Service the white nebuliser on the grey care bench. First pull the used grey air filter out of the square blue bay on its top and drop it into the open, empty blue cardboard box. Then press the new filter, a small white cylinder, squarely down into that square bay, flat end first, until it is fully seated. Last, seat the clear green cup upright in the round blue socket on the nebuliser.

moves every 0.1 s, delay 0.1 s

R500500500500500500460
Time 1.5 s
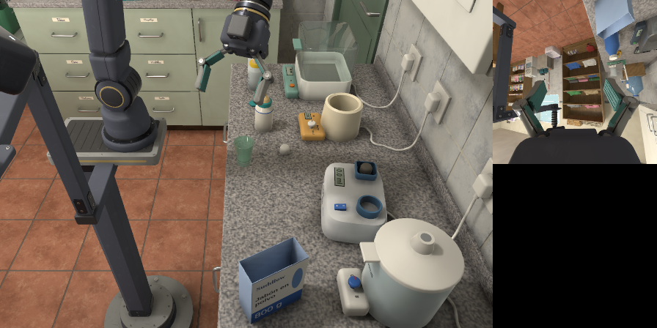C543 R492597391472569433592500461096e436541438

R506503502501501499460
R515507505502503497460
R524512509504507493500
R532517512506512488500
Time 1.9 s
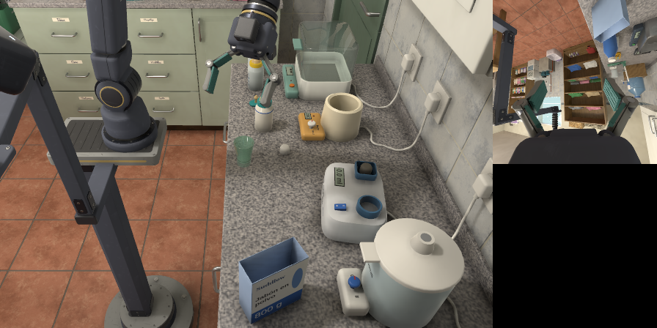C543 R497599393472571436591498458093e439541437

R538520513508515485460
R541521514510517484464
R542522514510517483500
R542523514510517482500
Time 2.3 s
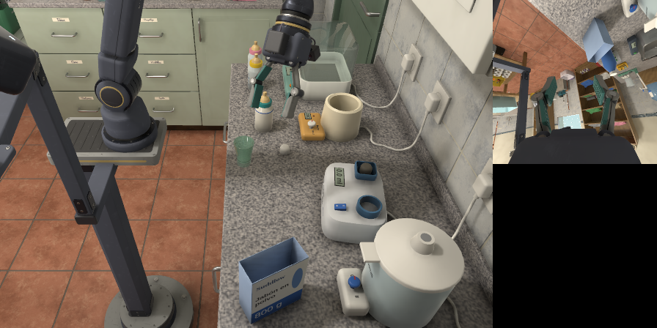C543 R514608399476584452576486436060e453544435

R542523514510518482500
R542523514510518482500
R541523514510517482500
R541523514510517482500
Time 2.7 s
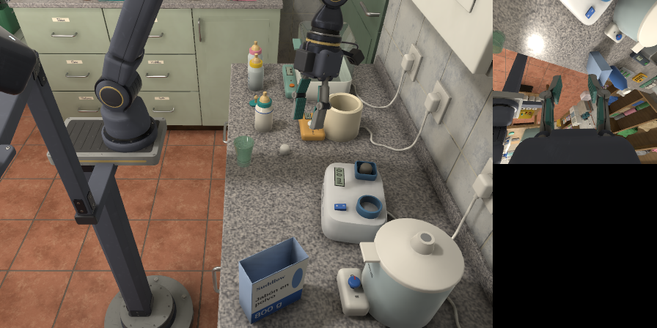C543 R533618405489595470551480416047e465549433

R542523514510518482500
R542524513510518482500
R541525513510518482500
R540525513510518482500
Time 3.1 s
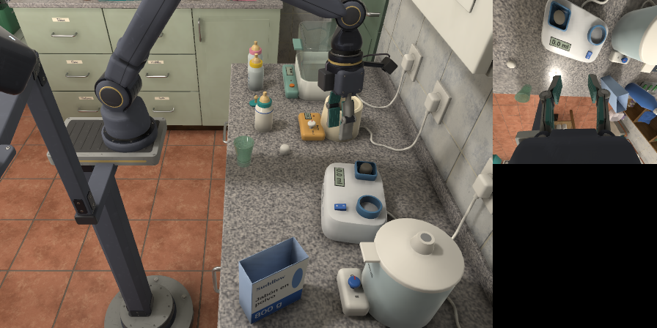C543 R551629411509599485520484403047e474554431

R538526512509517483500
R537527511509515484500
R532527510507512486500
R525526508505509490500
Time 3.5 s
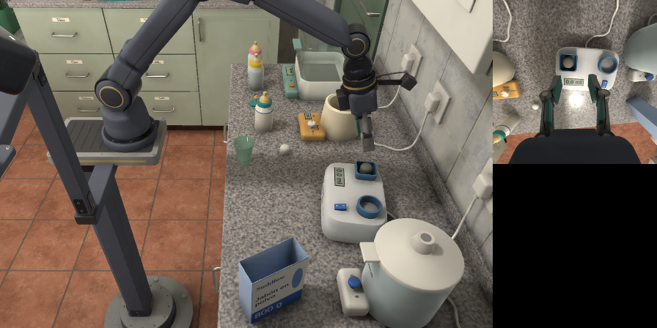C543 R568641417530595494493496400047e481560431

R516522505503505495500
R508517503501502498500
R503512501
R501507500500500499500
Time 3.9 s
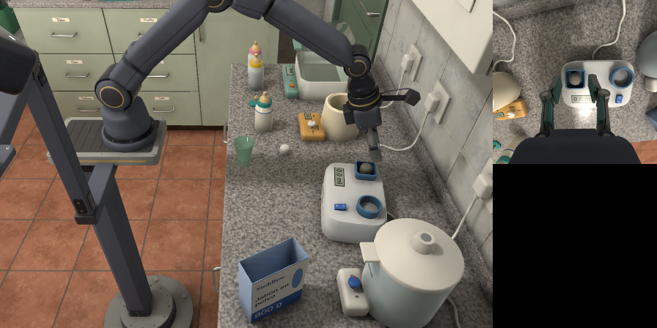C543 R574650419535593495486500401047e487565431

hold
R500501500
hold
hold
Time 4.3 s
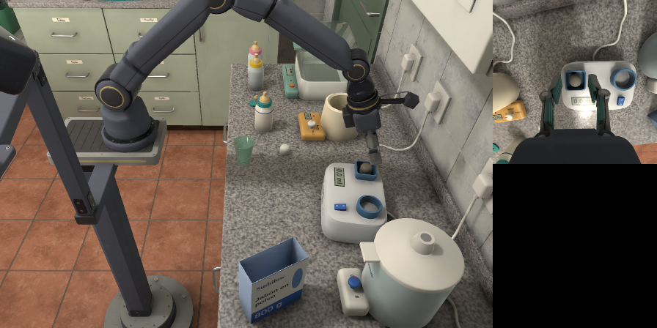C543 R574651419536593495486500401047e487565431

R499501500
R498510500
R498519501
R498520501
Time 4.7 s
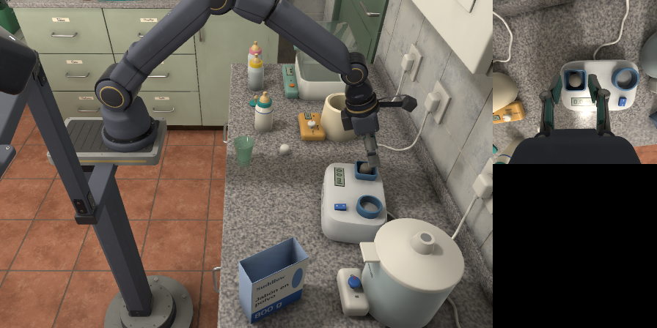C543 R574654419536593495486500401047e488566431

R499516500
R500509500
hold
R500501500
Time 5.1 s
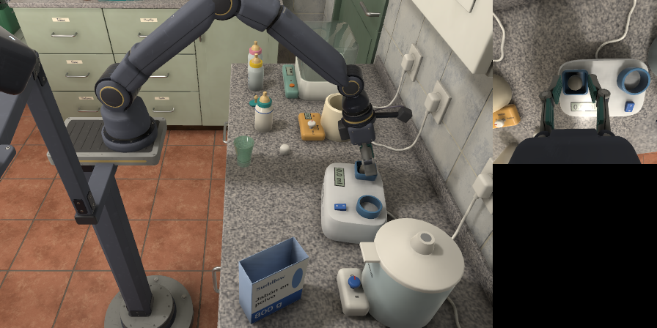C543 R574660419536593495486500401047e490568431

hold
hold
hold
R500500500500500500473
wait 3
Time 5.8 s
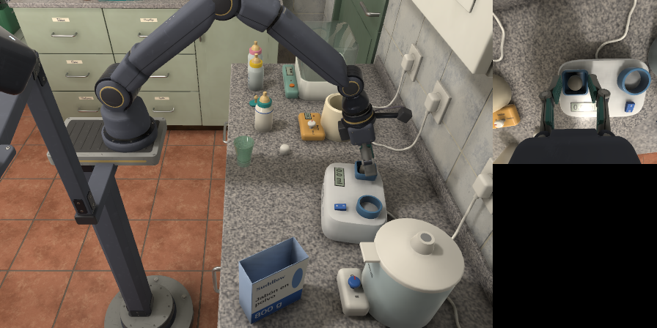C543 R574660419536593495486500401046e490568431

hold
hold
hold
hold
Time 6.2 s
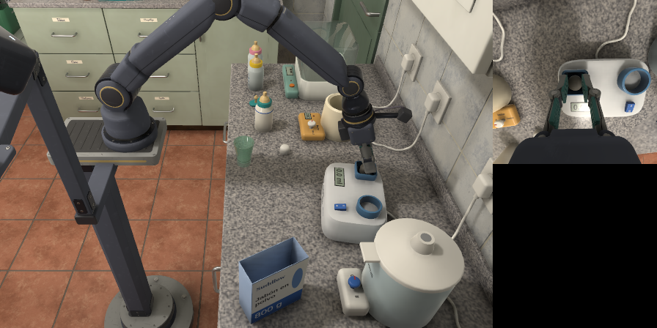C543 R574660419536593495486500401024e490568431

hold
hold
R500500500500500500496
hold
hold
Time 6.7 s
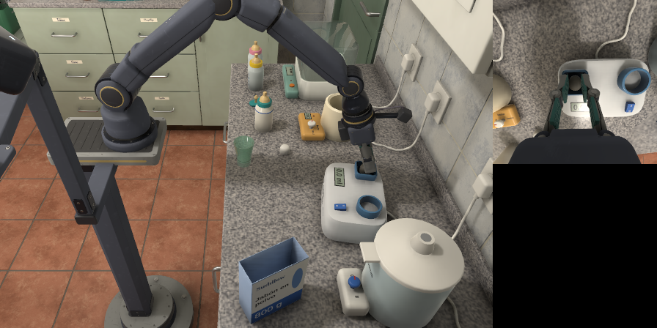C543 R574660419536593495486500401022e490568431

hold
hold
R500489500
R498478498
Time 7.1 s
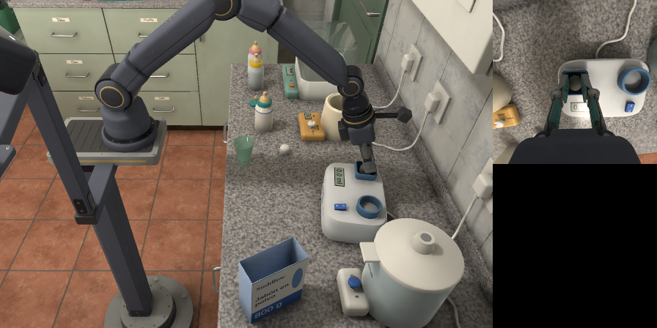C543 R573660419536593495486500401022e490568431

R490475487500503500500
R480477476500506500500
R473480468500509501500
R470483464500511501500
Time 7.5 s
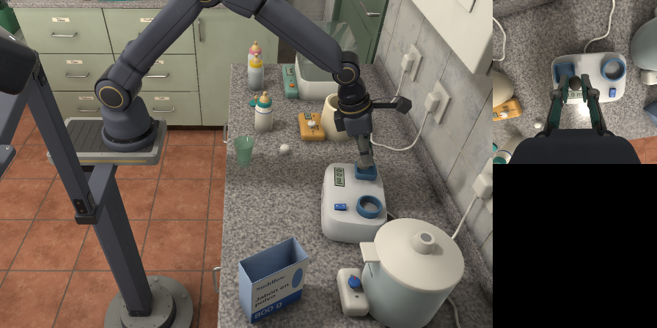C543 R567649411536593493480500402022e484562429

R469486462500512501500
R469487462500512501500
R468488461500511501500
R468489461500511501500
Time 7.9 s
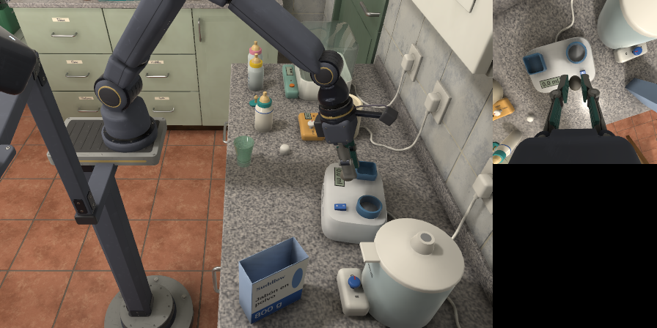C543 R553642394533593487463500407022e474555426

R468490461500512501500
R468491461500512501500
R468492461500512500500
R467492461500511500500
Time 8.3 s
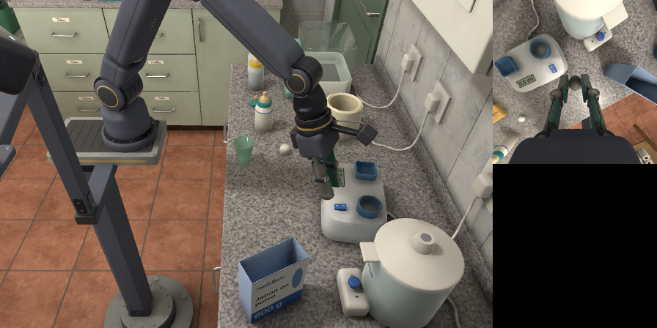C543 R539638377530594482447500415022e466551423

R467494461500511501500
R468496461500512501500
R469498462500511501500
R470500464500510500500
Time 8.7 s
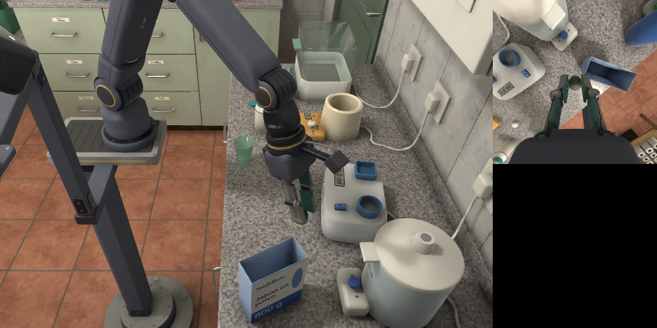C543 R524636360526594477433500426022e461549419

R474505469500507500500
R479509475500504501500
R487513485
R494514493499501500500
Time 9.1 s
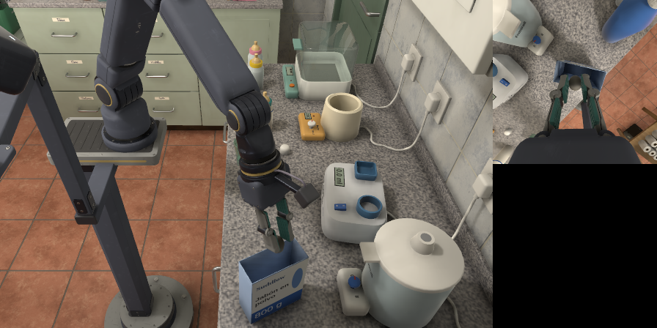C543 R513638347523594475426500433022e460550414

R498510497
hold
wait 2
R500500500
R500500500500500500516
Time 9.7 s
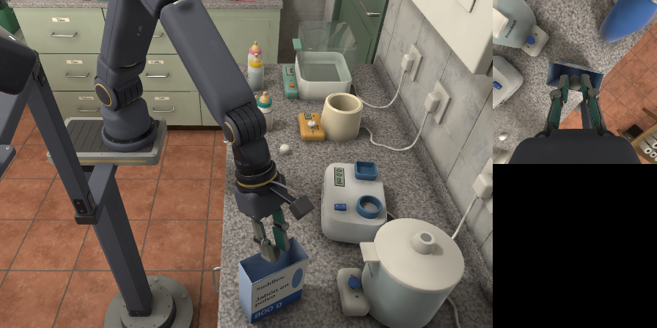C543 R513642346523594474426500433022e461551412

hold
hold
hold
hold
hold
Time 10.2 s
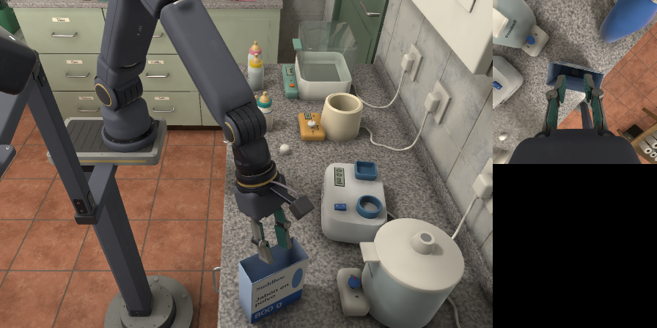C543 R513642346523594474426500433036e461551412

hold
hold
R501492505500499500509
R502485513500498500500
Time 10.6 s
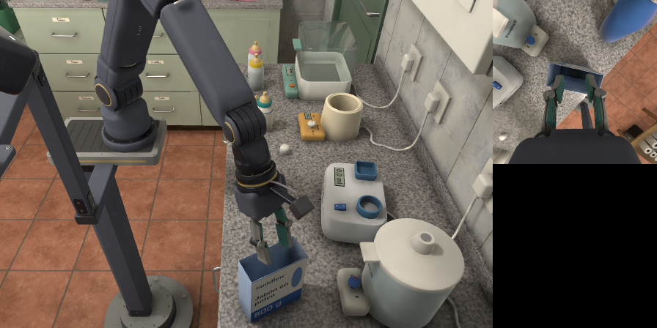C543 R513642346523594475426500433038e461551412

R504490528500495500500
R506499542501491501500
R507504549501487501500
R508506552500485500500
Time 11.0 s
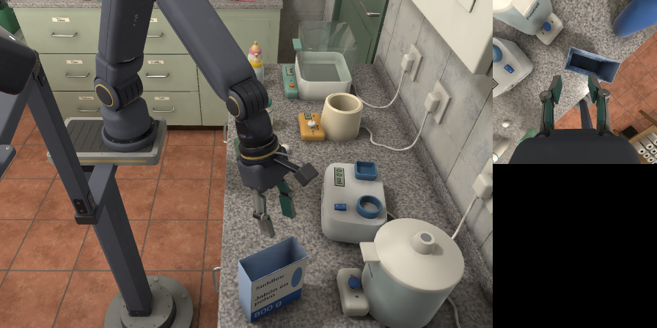C543 R515638360525594477433500425047e457548419

R508508554500485500500
R508509554501485501500
R508510553501485501500
R508511553501485501500
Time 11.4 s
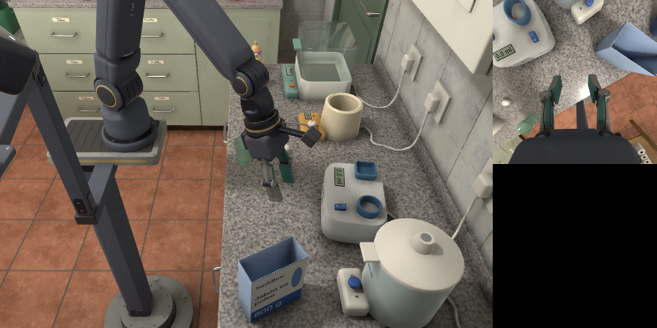C543 R518642384529594484453499412047e452545426

R507512553501485501500
R507512552501485500500
R508513552501485500500
R508513553500485501500
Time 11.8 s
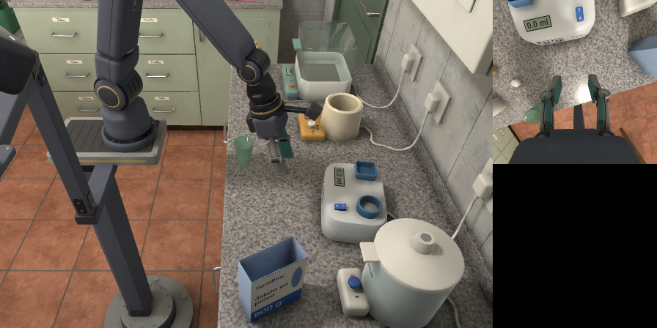C543 R522647408531595491474499403047e451544431

R507514552500485501500
R507515552501485500500
R508516552501485500500
R507518551501485501500
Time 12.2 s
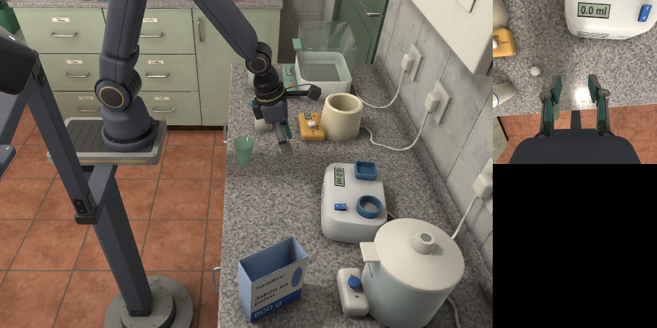C543 R525654432531595498497499400047e456545435

R507519549501486501500
R507520546501487500500
R505520539501491500500
R504520531501495500500
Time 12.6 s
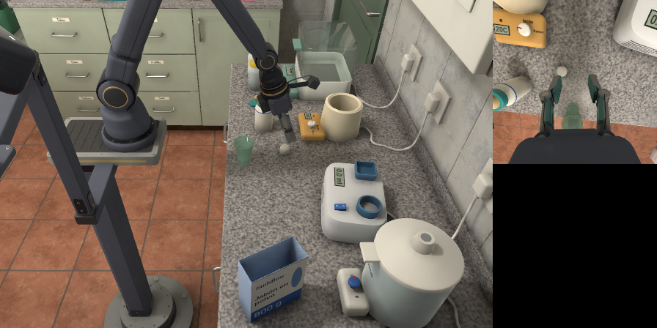C543 R528663453530595505518500402047e465549441

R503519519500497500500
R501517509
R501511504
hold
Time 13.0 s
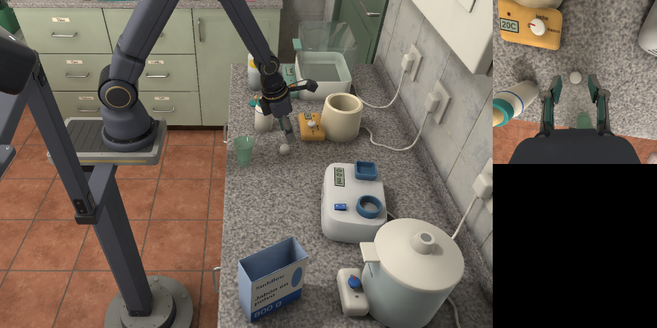C543 R529671460529595506521500402047e472553447

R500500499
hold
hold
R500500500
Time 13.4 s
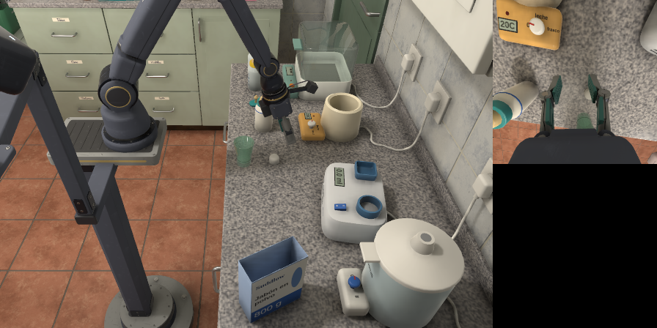C543 R529671460530595506521500402047e473554447

R499500499
R494500492500504499500
R488500484500509499500
R483500478500512499500
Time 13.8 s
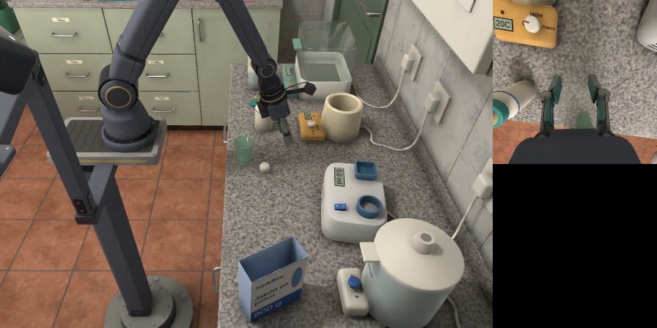C543 R527671458531595505517500401047e472553447

R481500476500513499500
R484499480500512499500
R488499484500509500500
R493500491500505500500
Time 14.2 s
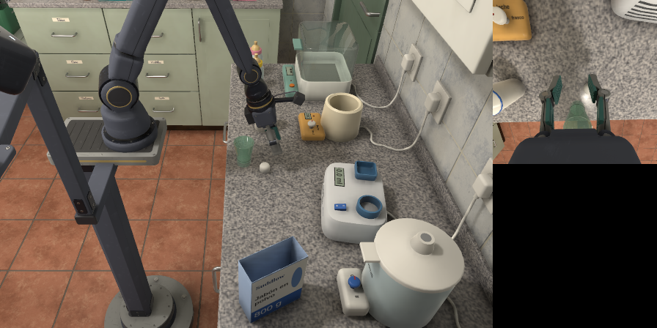C543 R520671448533595499498500400047e468551447

R498501497
hold
hold
hold
R497500496500507500500
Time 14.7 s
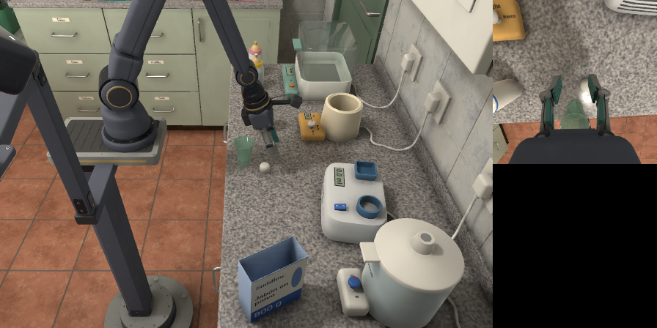C543 R519671447533594499496500400047e467550447

R495500493500514500500
R494500492500516500500
R494501492500516500500
R494503492500516500500
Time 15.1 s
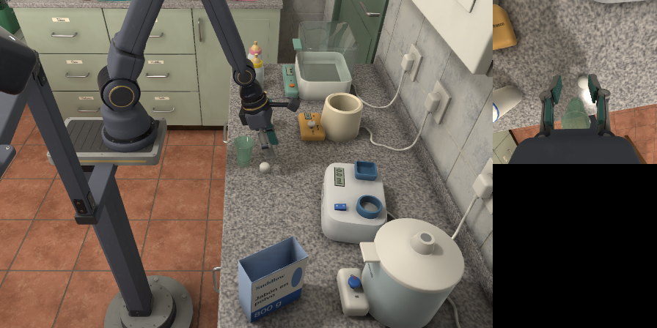C543 R517671444532595493479500402047e466550452

R493505492500515500500
R494512493500512500500
R497518495500508500500
R499517498500504501500
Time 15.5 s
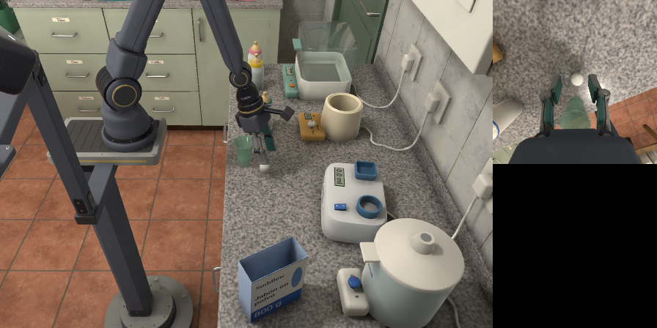C543 R514674441530594487458501409047e467552457

R500512500
R500507501
hold
hold
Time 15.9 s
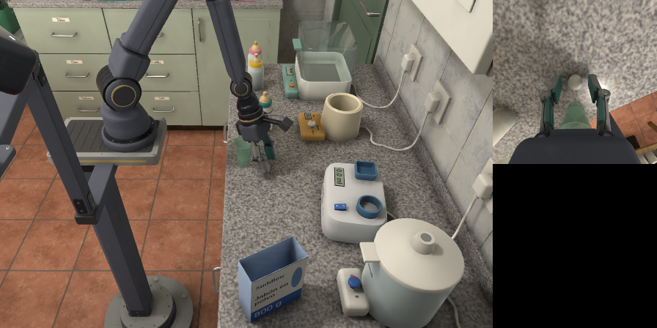C543 R514680441529595486455500411047e473556458

R500500500
hold
hold
R500500500500500500473
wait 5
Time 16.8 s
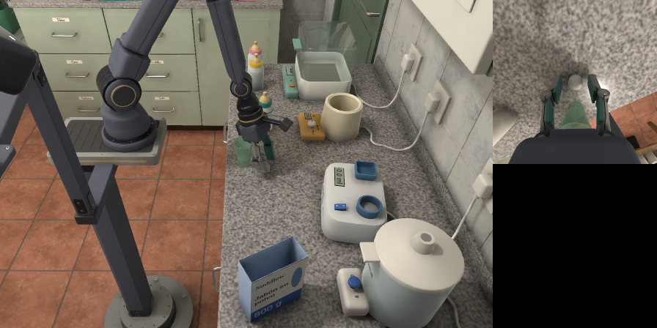C543 R514680441529595486455500411043e473556458

hold
hold
hold
hold
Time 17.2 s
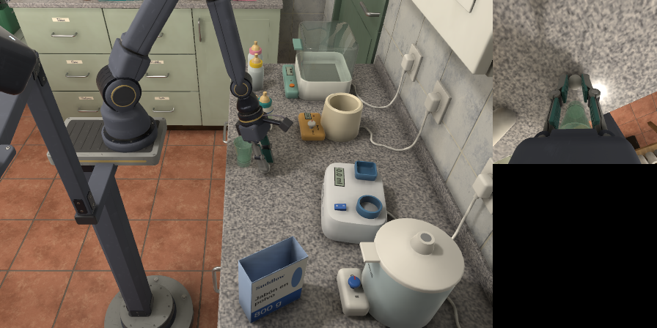C543 R514680441529595486455500411023e473556458

R500500500500500500496
hold
hold
hold
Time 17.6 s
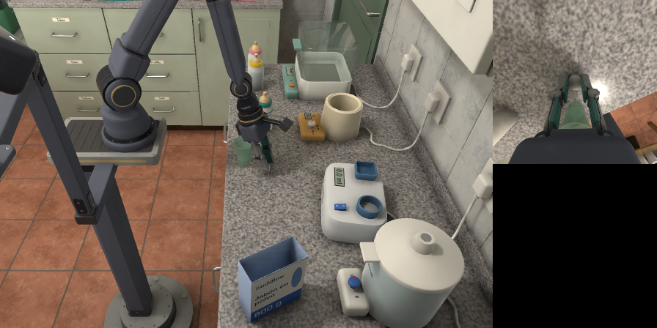C543 R514680441529595486455500411022e473556458

hold
R501490499
R504479498500499500500
R514473495500497500500
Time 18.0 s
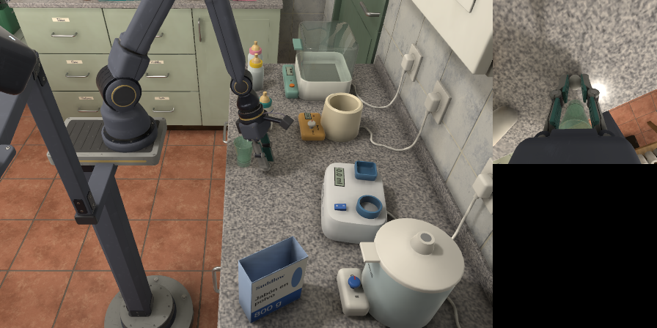C543 R514677440529595486455500411021e471555458

R523471492499495500500
R531471489499494500500
R537472486500493499500
R540475485500493499500
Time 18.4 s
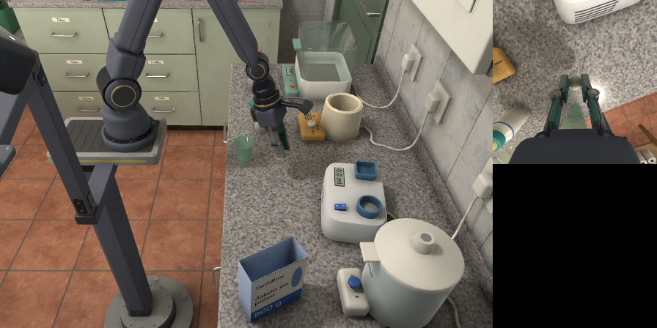C543 R526664436530595488462500407021e465550453

R541477485500493500500
R542479485500493500500
R542482485500493500500
R543484484500493499500
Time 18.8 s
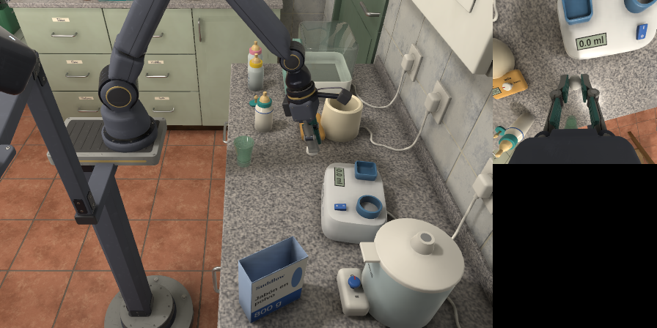C543 R544654429531595491473500404021e469551445

R544486484500493499500
R543490485500493499500
R541495485500494499500
R535502487500496499500
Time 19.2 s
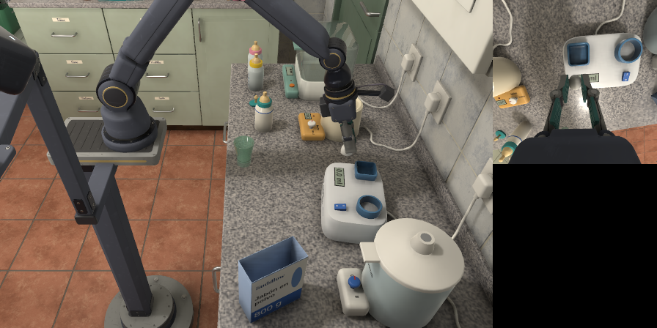C543 R563649422531595495483500401021e480558439

R527508490500498499500
R516513495500499499500
R506515498
R502510500
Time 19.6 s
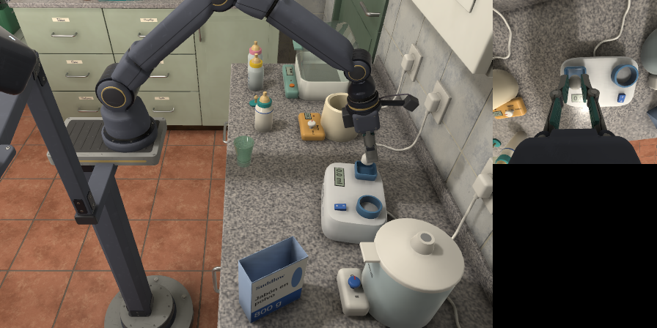C543 R573653419532595496486500401021e489567435

hold
hold
R500500500
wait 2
R499501500
R499503500
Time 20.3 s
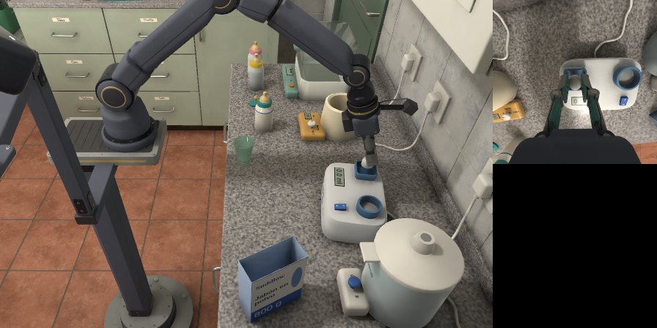C543 R574655419532595496486500401021e490568435

R500505500
R500506500
R500505500
R500505500
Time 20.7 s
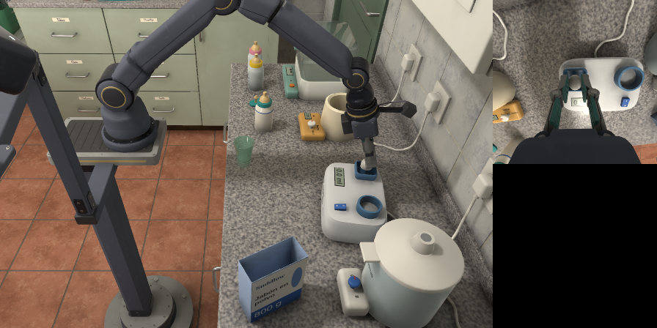C543 R573657419532595496486500401021e490568435

R500506500
R500505500
R500505500
R500505500
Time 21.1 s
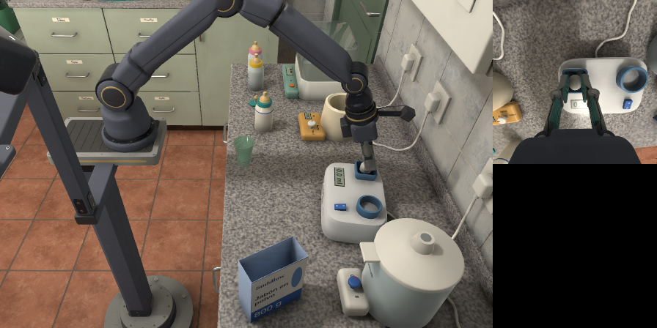C543 R573659419532595496486500401021e491569435

R500505500
R500505500
R500505500
R500500500
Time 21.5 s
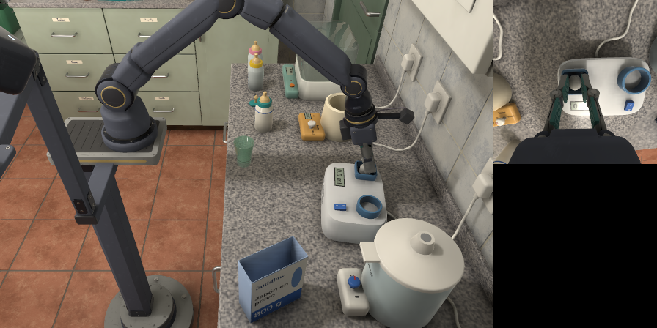C543 R573660419533594496486500401021e491570435

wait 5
R500500500500500500515
hold
hold
hold
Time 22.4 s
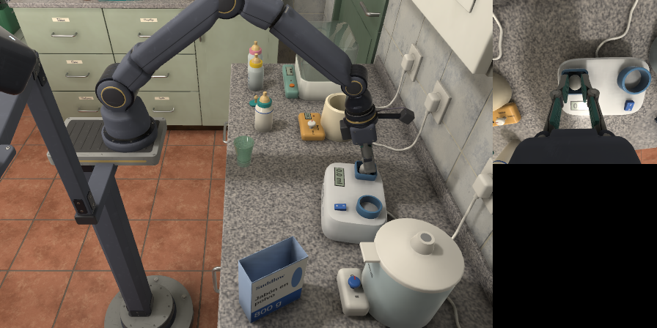C543 R573660419532595496486500401021e491570435

hold
hold
hold
hold
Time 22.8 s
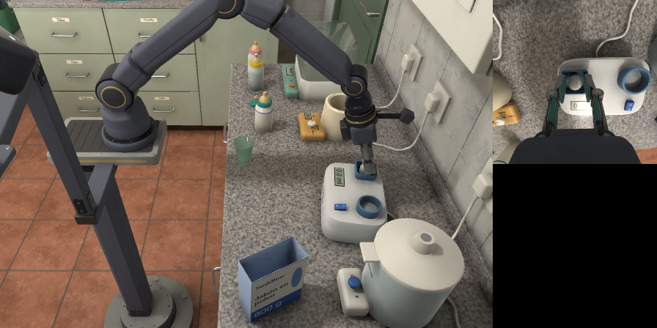C543 R573660419532595496486500401036e491570435

hold
hold
R496490502500500500540
R490481504500501500540
R478482509500503500540
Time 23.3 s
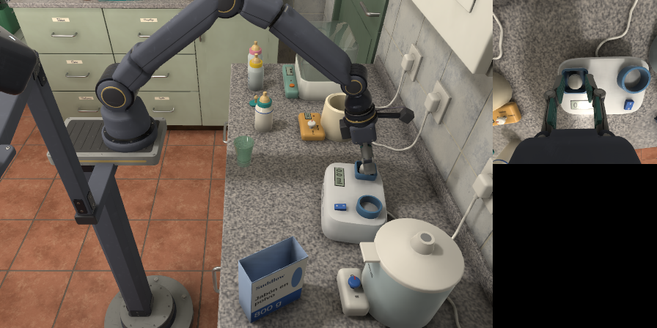C543 R573659419532595496486500401036e490568435

R464487515500505501540
R456490518500506501540
R452493519500506501540
R450496521500507501500
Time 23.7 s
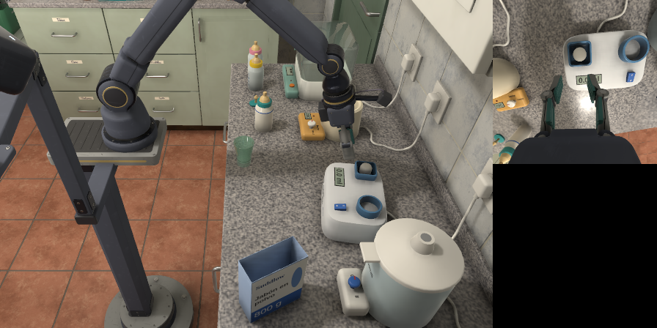C543 R558652425532595494480500402047e479557440

R450498521500507501500
R450499520500507502500
R450501520500507502500
R450503520501507501500
